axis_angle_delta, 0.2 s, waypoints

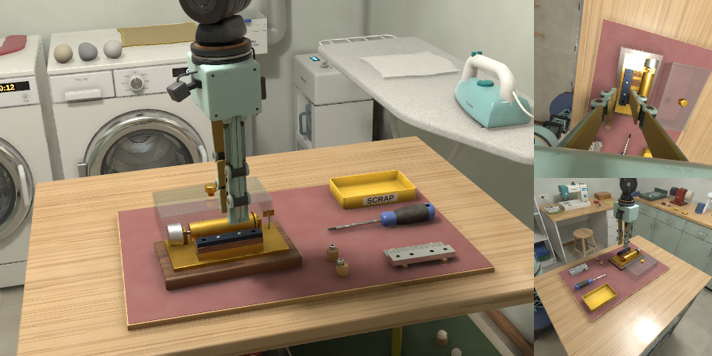R 614 -466 134, -2 1 -100, 13 -99 -1, 34. Camera 755 580 652, -17 -90 -41, -98 20 -3

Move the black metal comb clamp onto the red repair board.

position: 1.0 -0.5 -1.6; rotation: -0.17 -0.31 -0.93 3.0
